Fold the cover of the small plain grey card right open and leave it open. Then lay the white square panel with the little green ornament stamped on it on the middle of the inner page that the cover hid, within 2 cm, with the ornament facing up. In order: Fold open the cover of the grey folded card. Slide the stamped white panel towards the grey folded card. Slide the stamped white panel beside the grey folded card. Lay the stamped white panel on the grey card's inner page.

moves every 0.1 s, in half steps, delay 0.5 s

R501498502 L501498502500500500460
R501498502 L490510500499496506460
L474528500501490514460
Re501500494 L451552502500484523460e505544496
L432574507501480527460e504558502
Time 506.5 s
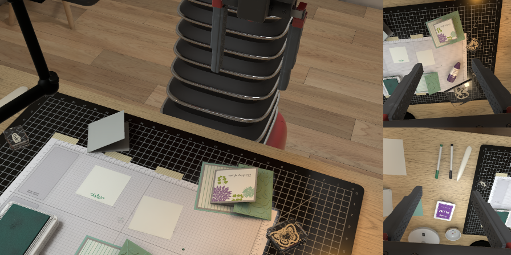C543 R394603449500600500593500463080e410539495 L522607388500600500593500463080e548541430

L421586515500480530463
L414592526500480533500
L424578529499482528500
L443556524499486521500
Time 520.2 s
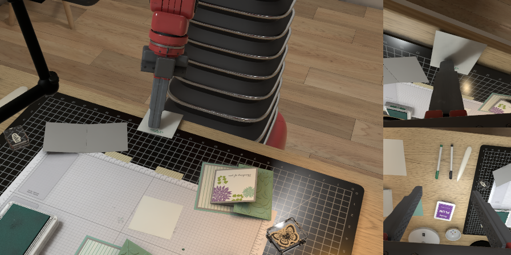C543 R394603449500600500593500463080e410539495 L487671430486592464599516503000e504613504

hold
L503490500
L502480503500502500540
L507474512506510495540
L513474523514518489540
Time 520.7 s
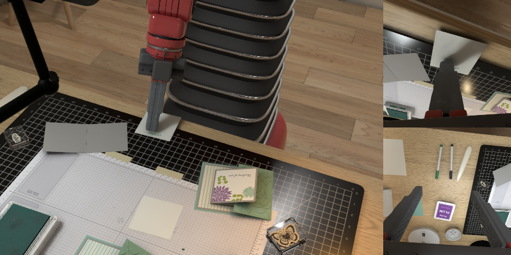C543 R394603449500600500593500463080e410539495 L486671428486593465599516502000e504613501

L516480531521526484540
L520488535524530482540e489476463
L521494537524532482534e488472464
L522502539527534482500
L518506534527534482500
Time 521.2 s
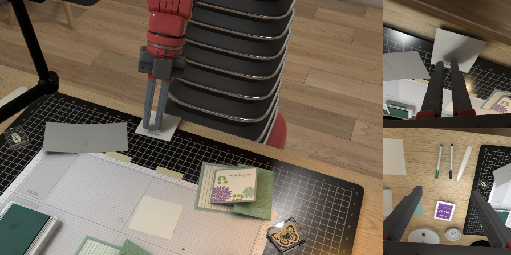C543 R394604448500600500593500463080e410539495 L486669428486593465599516502018e503612501

L515508529525532483500e495488458
L511506517517524487500e496490468
hold
hold
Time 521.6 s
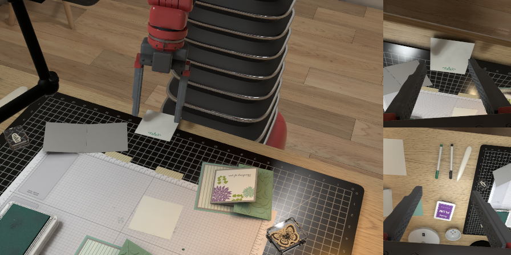C543 R394603449500600500593500463080e410539495 L489667433490597477599508489075e502609497

hold
hold
L501498502500500500496
hold
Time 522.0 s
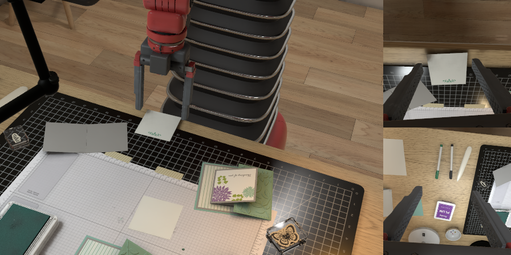C543 R394603449500600500593500463080e410539495 L491668438496599491596501473080e501606492

hold
L503498500501500502510
hold
hold
hold
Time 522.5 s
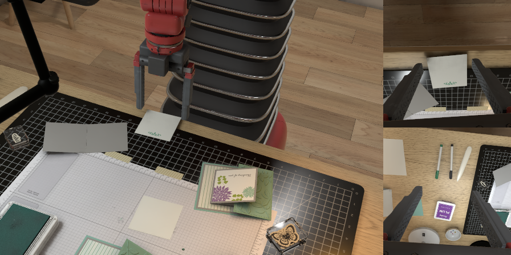C543 R394603449500600500593500463080e410539495 L491669438498600493595500470080e501606491

L501506502500498500500
L501514502
L504520502
L504518502
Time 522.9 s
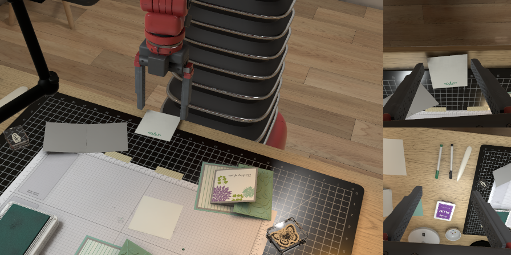C543 R394603449500600500593500463080e410539495 L491669438498600493595500470080e501606491

L503512500
L501506502
hold
hold
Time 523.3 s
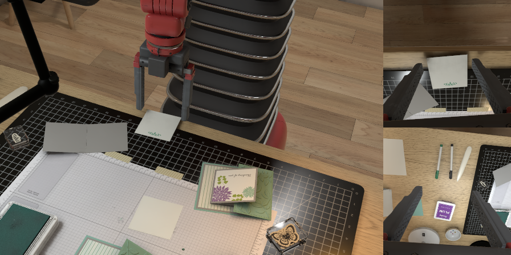C543 R394603449500600500593500463080e410539495 L491669438497600493596500471080e501606491

L503498500500500500490
L503498500
hold
hold
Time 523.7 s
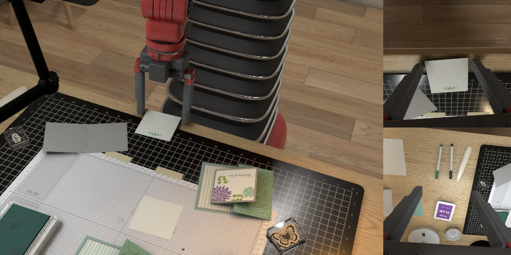C543 R394603449500600500593500463080e410539495 L491672438498600493596500471080e502608491

hold
L501490502
L501482502
L501470502
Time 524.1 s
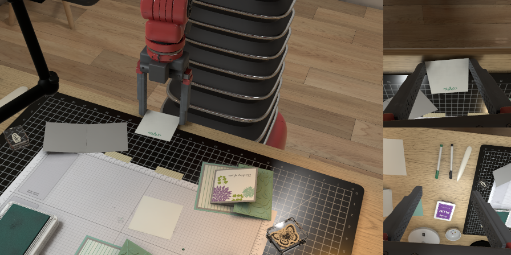C543 R394603449500600500593500463080e410539495 L491672438498600493596500471070e502608491

L501464502
L501468502
hold
hold
hold
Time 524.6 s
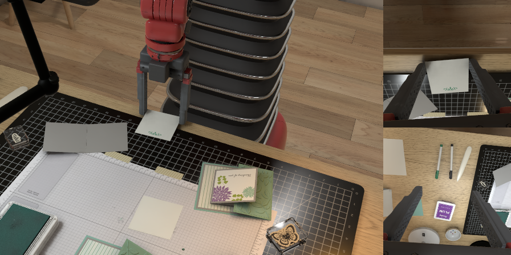C543 R394603449500600500593500463080e410539495 L491671438498600493596500471070e502607491

hold
L485496494502488499500
L462492487503478500500
L433492476504468502500
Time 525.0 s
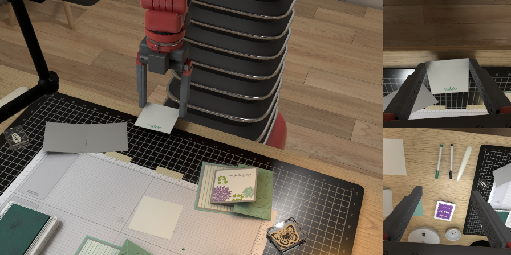C543 R394603449500600500593500463080e410539495 L491667438498600493596500471070e501605491

L412492467504464502500
L399496461504462502500
L398502463504460502500
L411512470505460504500
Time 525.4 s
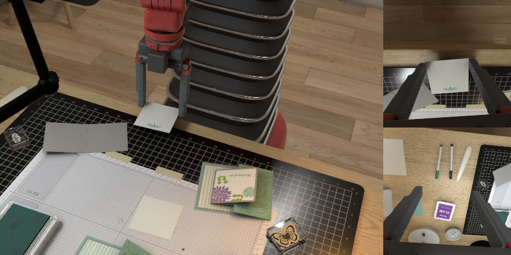C543 R394603449500600500593500463080e410539495 L490667438498600494596500473070e500605491

L434520480505460504500
L462524487504470505500
L481522495
L494518499
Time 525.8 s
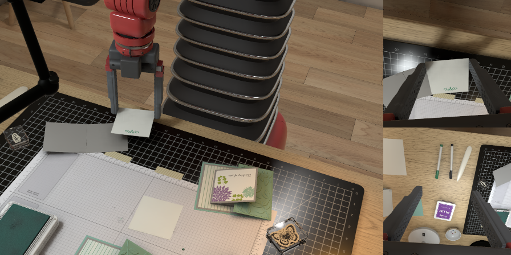C543 R394603449500600500593500463080e410539495 L477666433499600495600500491070e498602482

L500512503
hold
L501502502
hold
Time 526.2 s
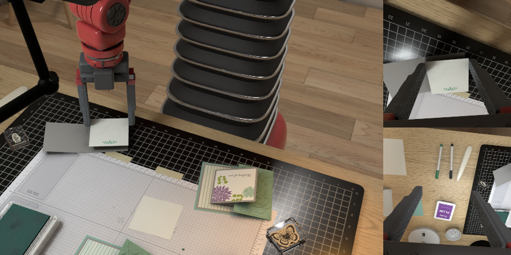C543 R394604448500600500593500463080e410539495 L466669429500600497600501510070e499599469

L501498502500500500500
hold
hold
hold
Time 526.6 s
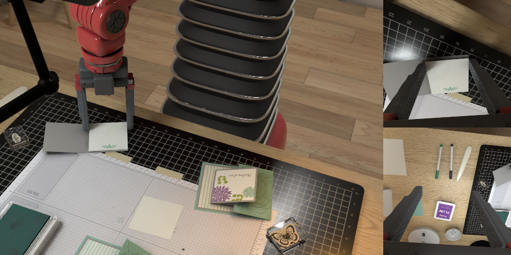C543 R394603449500600500593500463080e410539495 L466671429499600498599502512070e499600468

L503498500500500500506
hold
hold
hold
L501494502
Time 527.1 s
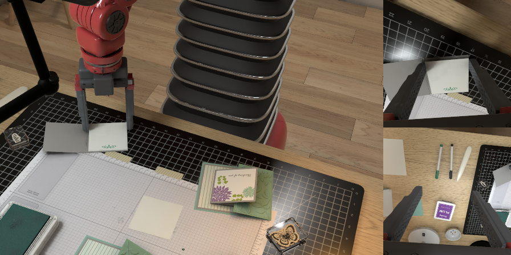C543 R394603449500600500593500463080e410539495 L466671429499600498599502512070e499600468

L502484503
L502468503500500500504
L505440509
L508414517
L515394529
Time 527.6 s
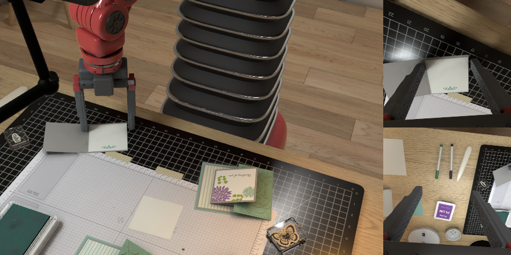C543 R394603449500600500593500463080e410539495 L466671429499600498599501512076e500600468

L518390539e481442547
L517414535e488450537
Le497464515
L507474510
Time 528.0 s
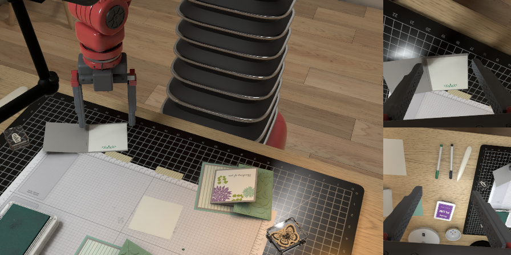C543 R394604449500600500593500463080e410539495 L466668429499600498599502512080e499598468

hold
hold
hold
hold
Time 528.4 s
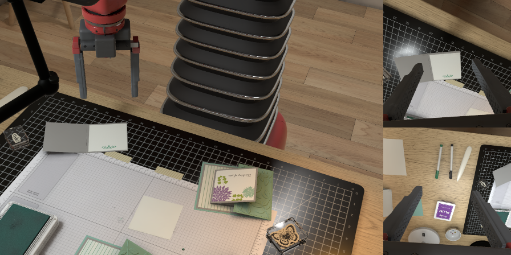C543 R394603449500600500593500463080e410539495 L467653434498600498599502512080e496591476

hold
hold
hold
hold
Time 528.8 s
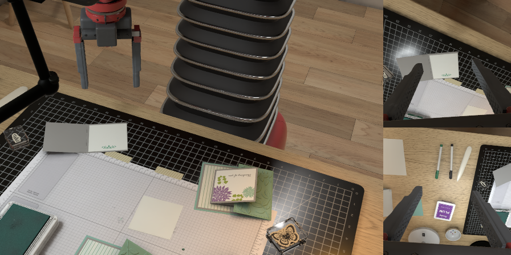C543 R394604448500600500593500463080e410539495 L468650435499600498599501512080e496589477

hold
hold
hold
hold
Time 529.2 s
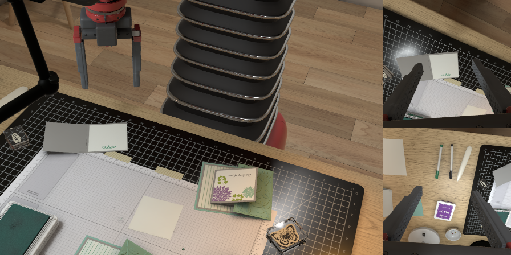C543 R394603449500600500593500463080e410539495 L468650435499600498599501512080e496589476

hold
hold
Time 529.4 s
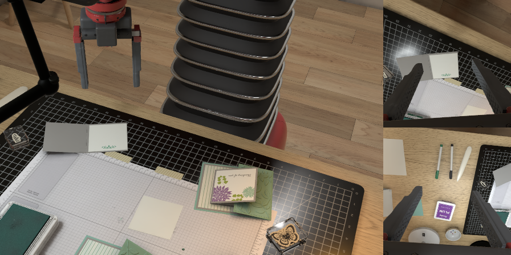C543 R394604449500600500593500463080e410539495 L468650435499600498599501512080e496589476

hold
hold
hold
hold
hold
hold
hold
hold
hold
hold
hold
hold
hold
hold
hold
hold
hold
hold
hold
hold
hold
hold
hold
hold
hold
hold
hold
hold
hold
hold
hold
hold
hold
hold
hold
hold
hold
hold
hold
hold
hold
hold
hold
hold
hold
hold
hold
hold
hold
hold
hold
hold
hold
hold
hold
hold
hold
hold
hold
hold
hold
L504498502
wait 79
done
